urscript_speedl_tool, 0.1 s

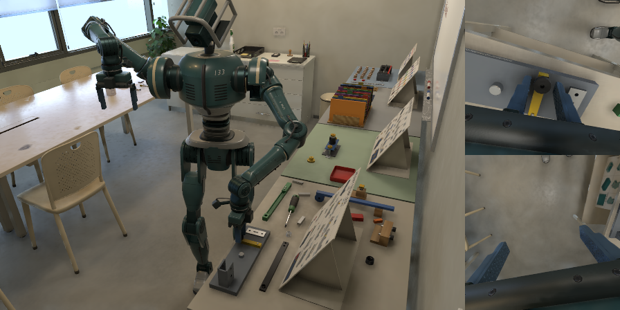R -422 440 1252, 0 100 0, 98 0 -18, 110. L -1 876 1049, -1 100 0, 38 0 93, 35. Base. Camera 925, -2 46 89, 100 3 0

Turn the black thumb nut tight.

speedl(in_tool([0.000, 0.000, 0.000, 0.00, 0.00, 0.00]), a=5) # right
rq_move(0) # right
speedl(in_tool([-0.002, 0.000, 0.007, 0.01, 0.01, -2.06]), a=5) # left
rq_move(173) # left
set_base([0.000, 0.000, 0.00])
